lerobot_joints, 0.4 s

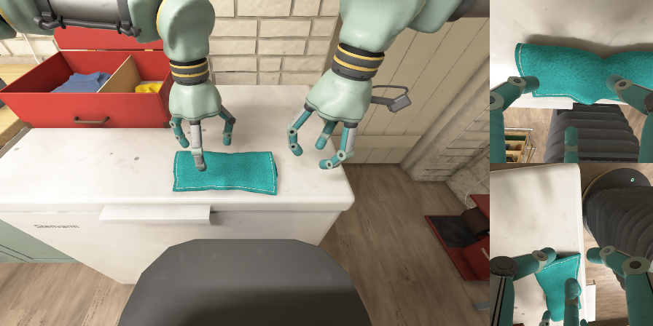R joints 125 38 -103 117 -87 97 81, 385 -133 120, -5 10 -99, -81 58 10, 43, tips 0 -30 147, 25 15 147, -25 15 147. L joints 121 25 -108 105 -88 97 -14, 427 87 85, -10 -1 -99, 55 -84 -5, 88, tips 0 55 147, 44 -26 147, -44 -26 147. Torso joints 217. Base. Head 0 48. Camera 104 0 401, 67 0 -75, 0 -100 0
{"right_j1.pos": 124.8, "right_j2.pos": 38.0, "right_j3.pos": -103.1, "right_j4.pos": 117.4, "right_j5.pos": -87.4, "right_j6.pos": 97.4, "right_j7.pos": 81.1, "right_grip.pos": 30, "right_thumb_x.pos": 0.0, "right_thumb_y.pos": -29.9, "right_thumb_z.pos": 146.8, "right_index_x.pos": 25.5, "right_index_y.pos": 14.7, "right_index_z.pos": 146.6, "right_middle_x.pos": -25.3, "right_middle_y.pos": 14.7, "right_middle_z.pos": 146.8, "left_j1.pos": 120.7, "left_j2.pos": 25.1, "left_j3.pos": -108.1, "left_j4.pos": 105.1, "left_j5.pos": -88.0, "left_j6.pos": 96.9, "left_j7.pos": -14.0, "left_grip.pos": 62, "left_thumb_x.pos": 0.0, "left_thumb_y.pos": 54.6, "left_thumb_z.pos": 146.7, "left_index_x.pos": 44.3, "left_index_y.pos": -25.5, "left_index_z.pos": 146.7, "left_middle_x.pos": -43.9, "left_middle_y.pos": -25.6, "left_middle_z.pos": 146.7, "t1.pos": 217.0, "forward.pos": 0.0, "left.pos": 0.0, "turn_left.pos": 0.0, "pan.pos": 0.0, "tilt.pos": 48.0}

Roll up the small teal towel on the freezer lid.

{"right_j1.pos": 121.4, "right_j2.pos": 31.7, "right_j3.pos": -103.5, "right_j4.pos": 110.8, "right_j5.pos": -87.0, "right_j6.pos": 97.5, "right_j7.pos": 69.8, "right_grip.pos": 34, "right_thumb_x.pos": 0.0, "right_thumb_y.pos": -32.0, "right_thumb_z.pos": 146.8, "right_index_x.pos": 27.6, "right_index_y.pos": 15.8, "right_index_z.pos": 146.6, "right_middle_x.pos": -28.0, "right_middle_y.pos": 16.0, "right_middle_z.pos": 146.8, "left_j1.pos": 120.7, "left_j2.pos": 25.5, "left_j3.pos": -109.7, "left_j4.pos": 102.0, "left_j5.pos": -87.1, "left_j6.pos": 99.3, "left_j7.pos": -1.9, "left_grip.pos": 55, "left_thumb_x.pos": 0.0, "left_thumb_y.pos": 48.0, "left_thumb_z.pos": 146.4, "left_index_x.pos": 40.1, "left_index_y.pos": -23.4, "left_index_z.pos": 146.7, "left_middle_x.pos": -39.7, "left_middle_y.pos": -23.5, "left_middle_z.pos": 146.7, "t1.pos": 217.0, "forward.pos": 0.0, "left.pos": 0.0, "turn_left.pos": 0.0, "pan.pos": 0.0, "tilt.pos": 48.0}
